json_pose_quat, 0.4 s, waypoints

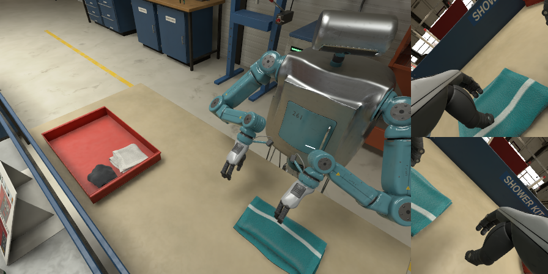R 416 -118 927, 4 0 -100, 100 0 4, 50, tips 15 15 124, 21 79 126, 4 79 125. L 424 122 926, 5 0 -100, -100 0 -5, 50, tips 15 -14 124, 21 -79 125, 4 -79 125. Base. Camera 930 238 1675, -52 -53 -67, -71 70 1
{"right": {"position": [0.416, -0.118, 0.927], "rotation": [0.017, 0.705, 0.708, 0.014], "gripper": 0.050, "thumb": [0.015, 0.015, 0.124], "index": [0.021, 0.079, 0.126], "middle": [0.004, 0.079, 0.125]}, "left": {"position": [0.424, 0.122, 0.926], "rotation": [0.016, -0.708, 0.706, -0.017], "gripper": 0.050, "thumb": [0.015, -0.014, 0.124], "index": [0.021, -0.079, 0.125], "middle": [0.004, -0.079, 0.125]}, "base": [0.000, 0.000, 0.000]}

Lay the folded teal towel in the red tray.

{"right": {"position": [0.417, -0.118, 0.927], "rotation": [0.016, 0.705, 0.708, 0.015], "middle": [0.004, 0.078, 0.125]}, "left": {"rotation": [0.016, -0.708, 0.706, -0.016], "index": [0.021, -0.078, 0.125], "middle": [0.004, -0.078, 0.125]}, "base": [-0.017, 0.070, 0.059]}
